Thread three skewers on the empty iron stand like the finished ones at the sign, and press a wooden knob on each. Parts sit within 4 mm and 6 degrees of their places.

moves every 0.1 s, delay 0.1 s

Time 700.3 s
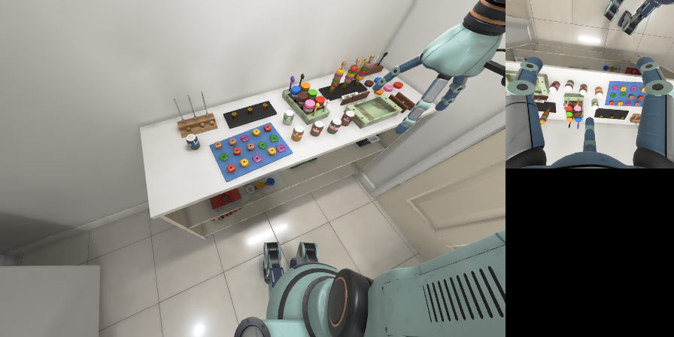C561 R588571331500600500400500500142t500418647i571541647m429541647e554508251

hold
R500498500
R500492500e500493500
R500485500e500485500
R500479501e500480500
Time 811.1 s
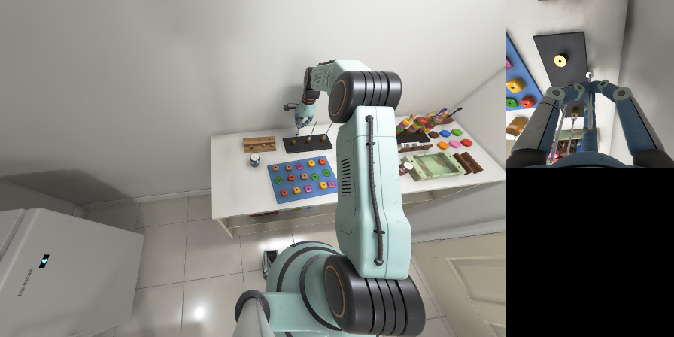C560 R560657405501600499545500589000t500492646i507504647m493504647e557556327

R500499500
R500498500
R500495500
R500493500
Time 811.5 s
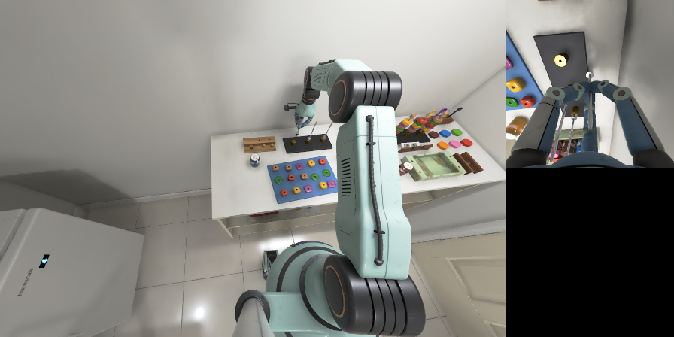C560 R560657405501600499545500589000t500492646i507504647m493504647e557556327

R500495500
R500497500
hold
hold
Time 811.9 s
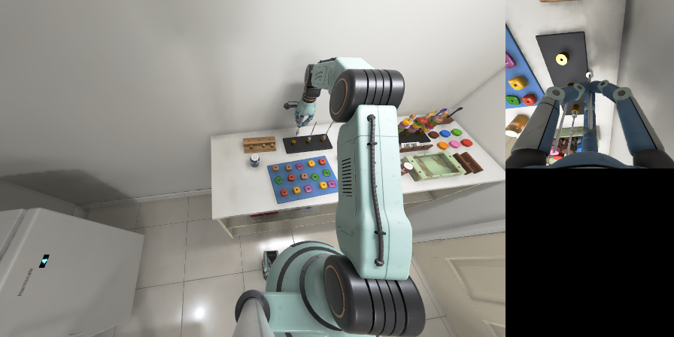C560 R560655405501600500545500589000t500492646i507504647m493504647e557555327

hold
R500494500
R500488500500499500500
R500488499500495500500
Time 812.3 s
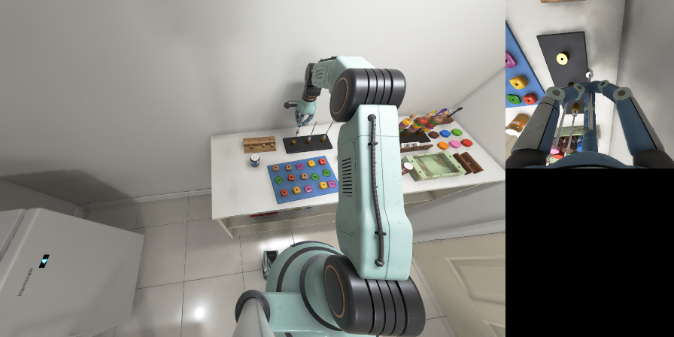C560 R560653405501600500545500589000t500492646i507504647m493504647e557554326

R500493498500491500500
R499495498500487500500
R498496497500483500500
R498496495500482500500
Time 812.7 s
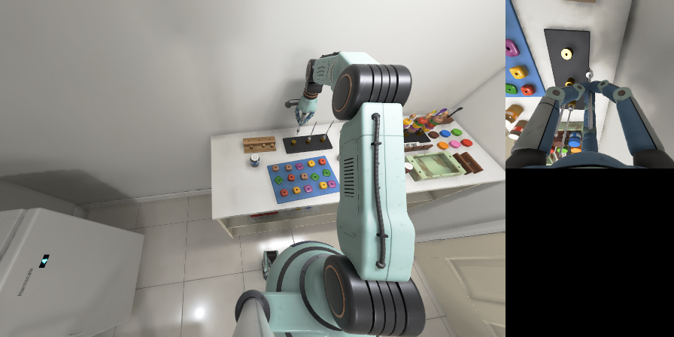C560 R560650404501600500531500595000t500492646i507504647m493504647e556551325

R498496494500482501500
R497496495500482501500
R497497495500481500500
R497498495500481500500
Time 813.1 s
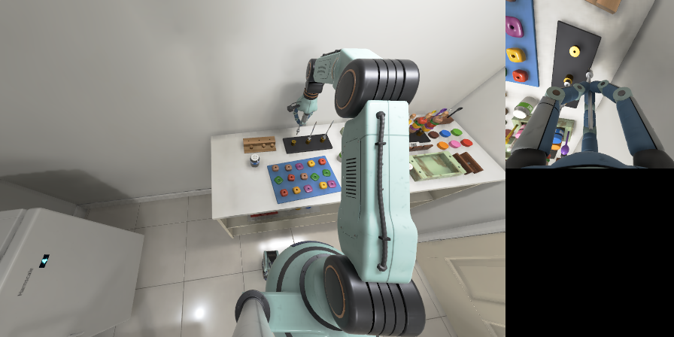C560 R559648402500600500504500600000t500492646i507504647m493504647e556548324

R498497494500482500500
R498497494500482500500
R498498494499482500500i491496495m510495494
R497498494499482500500
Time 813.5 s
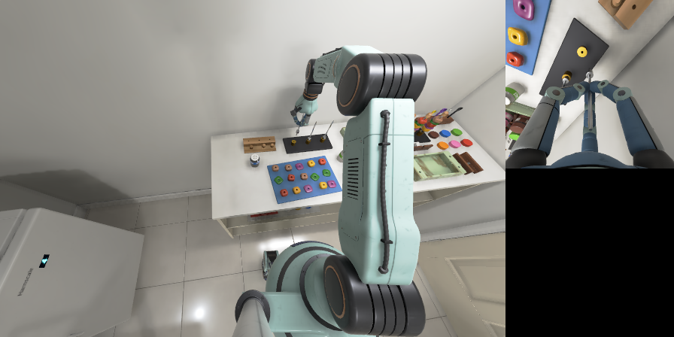C560 R558647399500600500476500597000t500492646i507504647m493504647e556545322

R497498494500482500500
R498498494500482500500
R498498494500482500500
R497498494500482500500
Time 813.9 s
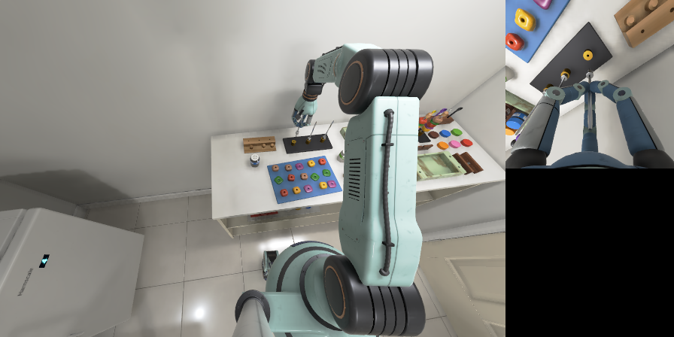C560 R557647397500600500451500587000t500492646i507504647m493504647e555543320

R497498494500482500500
R497498494500482500500
R498498494500482500500
R498498494500482500500
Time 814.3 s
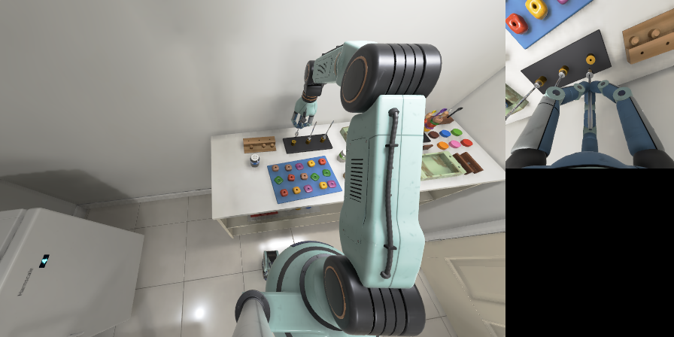C560 R555646394500600500429500570000t500492646i507504647m493504647e554540319

R497499494500482500500
R497499495499483500500
R498499495499485500500
R498498496500488500500
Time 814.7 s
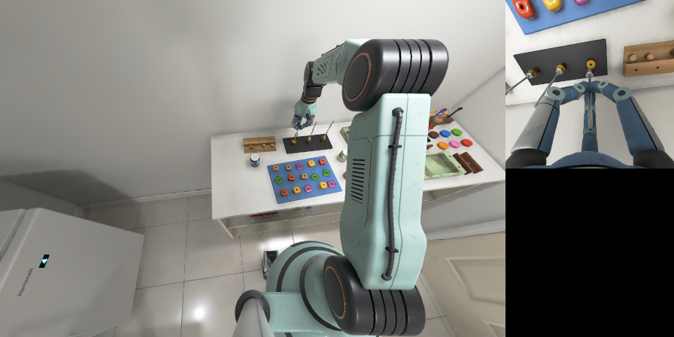C560 R554645392500600499413500550000t500492646i507504647m493504647e554538317

R498499497500491500500
R499499498500494500500
R500500499500496500500
hold
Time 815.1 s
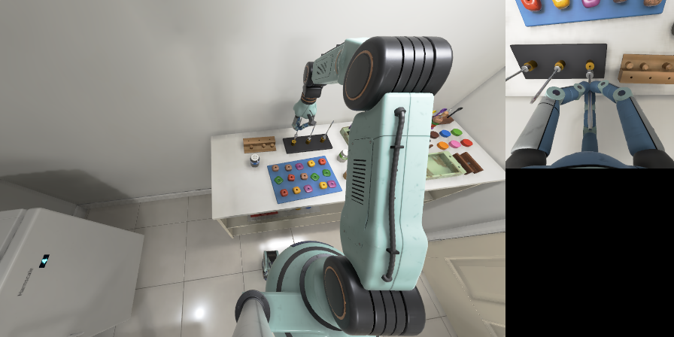C560 R554645391500600500408500539000t500492646i507504647m493504647e554537316

hold
hold
hold
hold
R500501500
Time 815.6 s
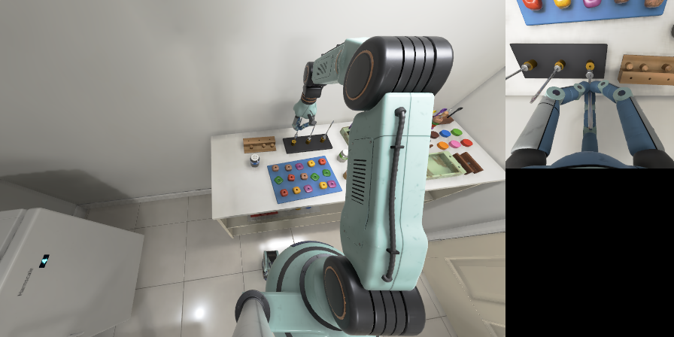C560 R554645391500600500407500538000t500492646i507504647m493504647e554537316

R499503500
R499504500
R499504500
R500504500
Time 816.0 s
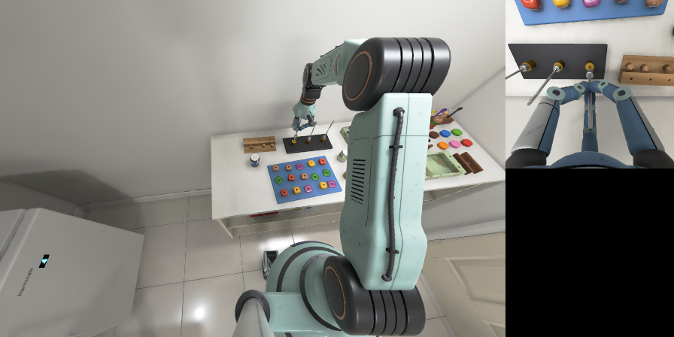C560 R554646391500600500407500538000t500492646i507504647m493504647e554537317

R500505500
R500505500
R500504500
R500503500
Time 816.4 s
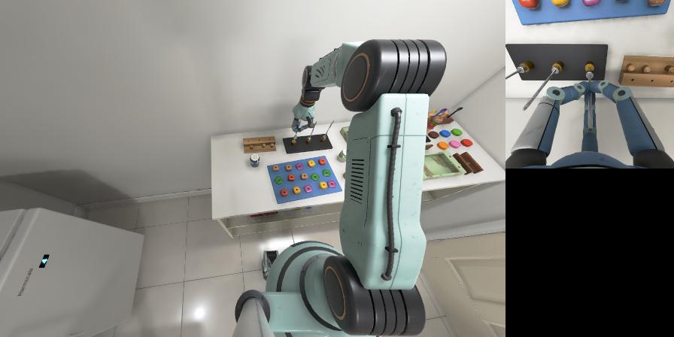C560 R554648391500600500407500538000t500492646i507504647m493504647e554538317

R500503500
R500504500
R500505500
R500506500
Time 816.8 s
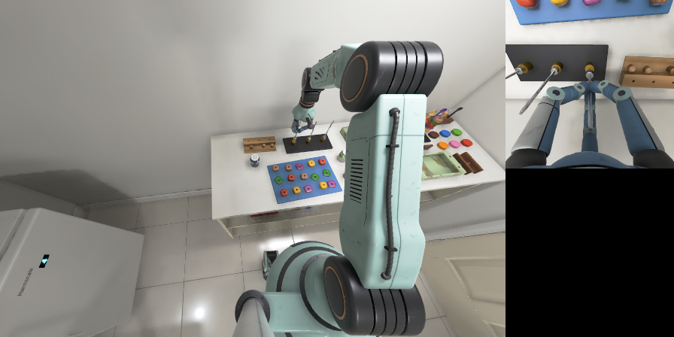C560 R554650391500600500407500538000t500492646i507504647m493504647e554539318

R500506500
R500505499
R501505499
R501505500
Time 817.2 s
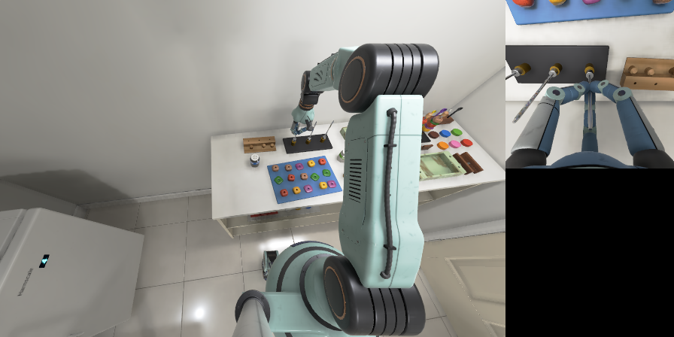C560 R554652390500600500407500538000t500492646i507504647m493504647e554540319

R500505500
R500504500
hold
hold
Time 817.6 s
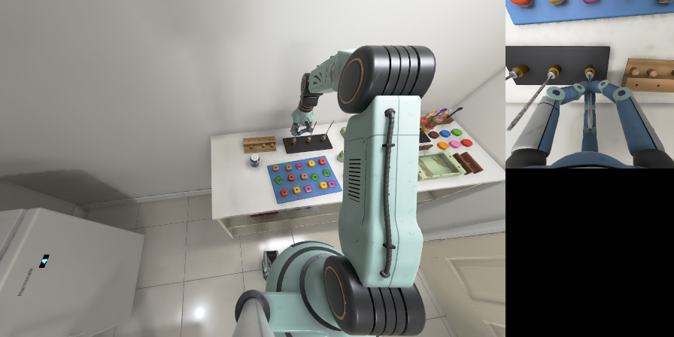C560 R554654390500600500407500538000t500492646i507504647m493504647e554541319

R500500500
hold
Rt500503499i496498498m505497497
Rt500499500i499500500m501500500
Rt500498500i502501500m498501500
Rt500496500i503502500m496502500
Rt500490499i509506499m491505499
Rt500479500i519511500m481511500
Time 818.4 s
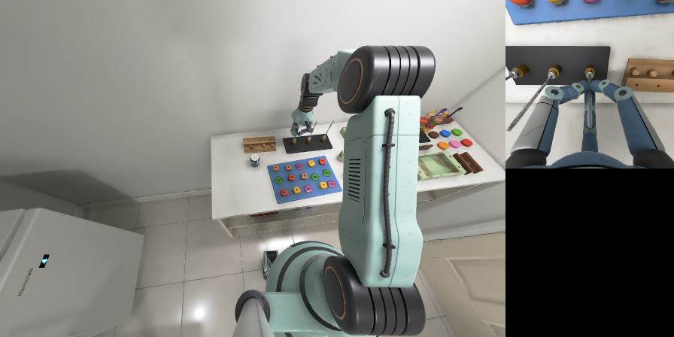C560 R554654390500600500407500538005t500490647i509505647m491505647e554541319

Rt500482500i516509500m484509500
hold
hold
hold
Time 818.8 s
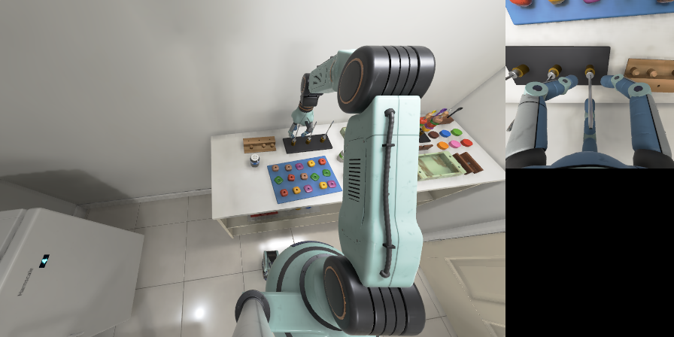C560 R554654390500600500407500538043t500470647i525514647m475515647e554541319

hold
hold
R500495500
R500487500
